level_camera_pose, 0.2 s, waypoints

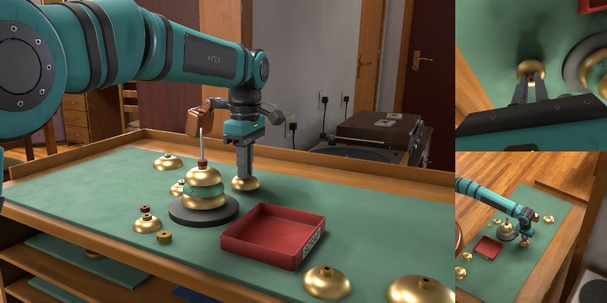R 35 286 814, 0 100 0, -49 0 -87, 15. Camera 341, 0 28 96, 100 1 0
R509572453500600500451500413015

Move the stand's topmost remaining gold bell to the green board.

R509575453500600500450500413000
